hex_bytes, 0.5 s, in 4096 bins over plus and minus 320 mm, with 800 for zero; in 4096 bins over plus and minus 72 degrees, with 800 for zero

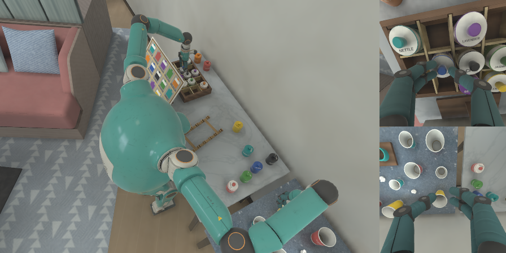R 450 861 180, -1 100 -1, -47 0 88, 25, tips 0 -21 145, 12 20 147, -12 20 147. L 59 1103 1154, 0 100 3, 27 3 -96, 21, tips 0 19 145, 12 -20 146, -12 -19 146. Base. Camera 1970, 8 85 52, 100 -9 0

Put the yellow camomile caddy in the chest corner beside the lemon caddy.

800800800800800800CE1800800800800800800800800800832869718800800800CA88007F47FE800800800800800800800800800
